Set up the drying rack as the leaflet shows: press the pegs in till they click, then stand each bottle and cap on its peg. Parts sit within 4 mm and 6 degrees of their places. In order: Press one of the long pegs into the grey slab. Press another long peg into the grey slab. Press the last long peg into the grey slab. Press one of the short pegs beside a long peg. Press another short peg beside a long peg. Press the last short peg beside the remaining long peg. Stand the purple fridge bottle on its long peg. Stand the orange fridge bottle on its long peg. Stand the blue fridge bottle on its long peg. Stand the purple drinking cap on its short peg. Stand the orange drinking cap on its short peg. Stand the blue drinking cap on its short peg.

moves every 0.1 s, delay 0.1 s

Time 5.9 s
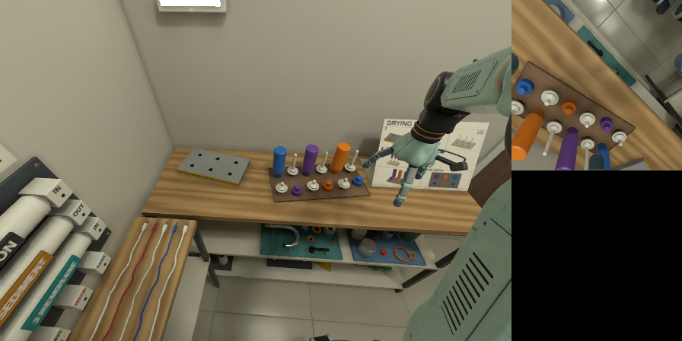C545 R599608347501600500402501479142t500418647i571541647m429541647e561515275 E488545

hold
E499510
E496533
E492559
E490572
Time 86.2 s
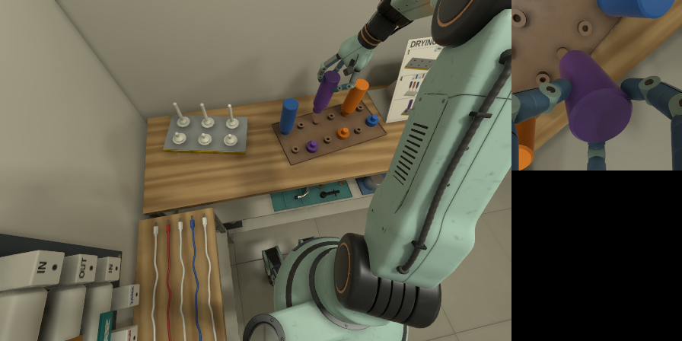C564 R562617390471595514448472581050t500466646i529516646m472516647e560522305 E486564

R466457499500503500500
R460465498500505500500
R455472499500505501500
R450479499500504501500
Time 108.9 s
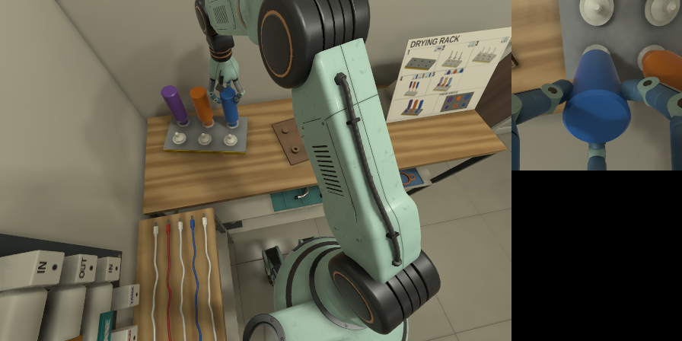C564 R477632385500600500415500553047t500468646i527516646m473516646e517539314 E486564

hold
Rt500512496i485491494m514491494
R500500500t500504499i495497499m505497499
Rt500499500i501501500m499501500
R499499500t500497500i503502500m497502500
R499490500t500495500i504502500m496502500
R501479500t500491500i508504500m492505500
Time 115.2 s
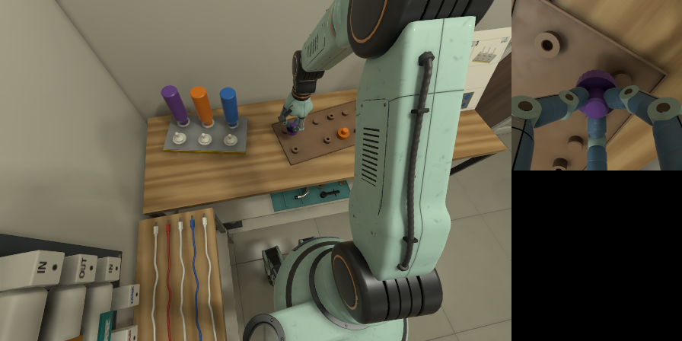C564 R534655371501600501468500595016t500483646i513508646m487508646e542530313 E486564

R449490480499505501500
R449490481500505501500
R449491483500505500500
R448491487499505500500
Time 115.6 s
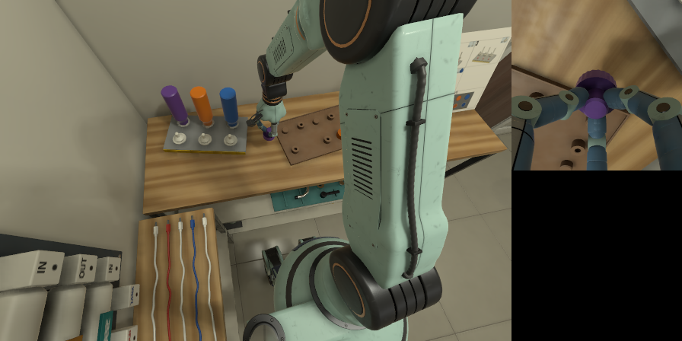C564 R511651363501600501476500597016t500483646i513508646m487508646e532526307 E486564

R447491492499505501500
R446491496500505501500
R445491499500505501500t500516492i483488489m518489489
R445492501500505501500
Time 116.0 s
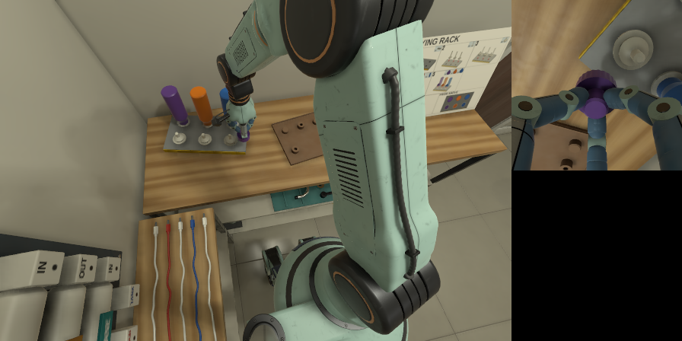C564 R487646360501600500483500599016t500483646i513508646m487508646e522527304 E486564

R445492504500505501500
R446492505500505501500
R446492506500504500500
R445492506500504500500
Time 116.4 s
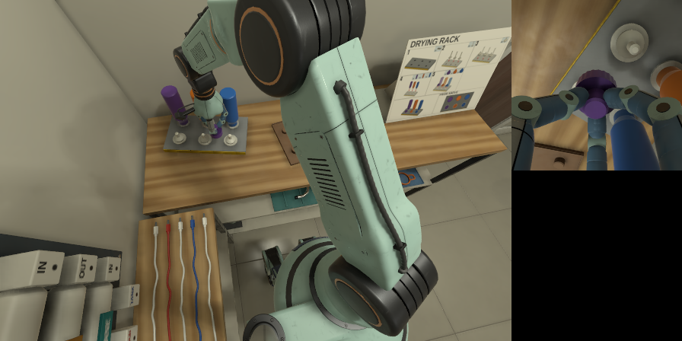C564 R463643361501600500491500600016t500483646i513508646m487508646e511533305 E486564

R445493505500505501500
R447494505500505501500
R450500505500505501500
R454509505500505501500
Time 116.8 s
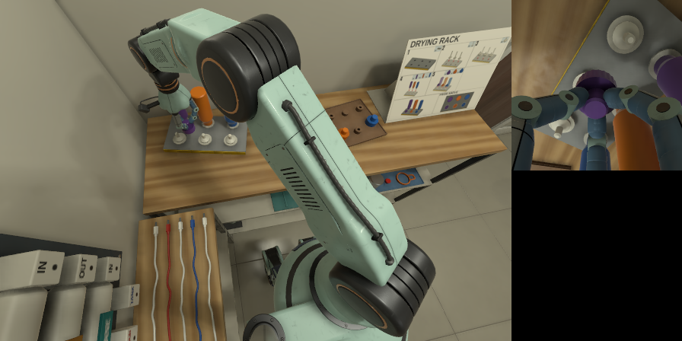C564 R439640364501600500498500600016t500483646i513508646m487508646e498546307 E486564

R468518504501503501500i484487489m517488489
R484522502501502501500
R495514501
R499505501
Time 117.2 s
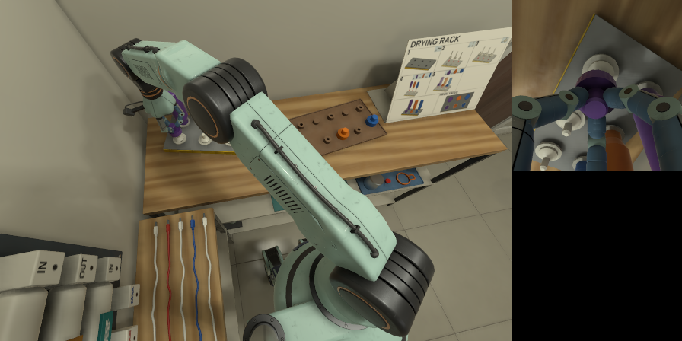C564 R427647365500600500503500600016t500483646i513507646m487508646e489561309 E486564

hold
hold
R500510503499500500500
R499520505498500500500
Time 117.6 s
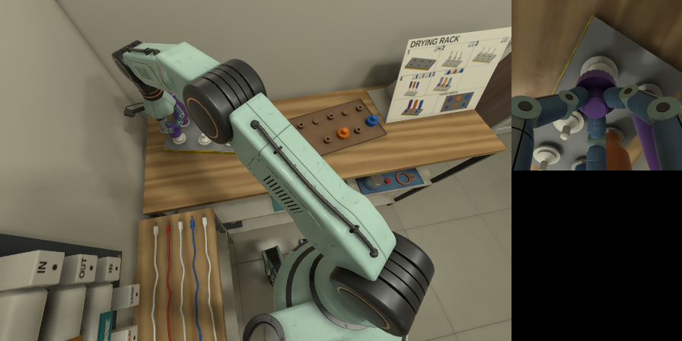C564 R427648366500600500503500600016t500483646i513507646m487508646e489562309 E486564

R499522504
R499517501
R500513499
R500510500
